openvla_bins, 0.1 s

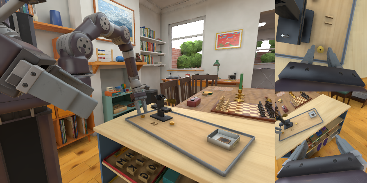R -91 10 228, 75 53 40, 36 19 -91, 94. L 30 126 835, 25 96 -13, -80 12 -59, 42. Base. Camera 326, -3 -98 -18

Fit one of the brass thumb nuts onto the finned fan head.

128 128 128 128 128 128 255 128 132 129 128 128 128 114 128 128 128
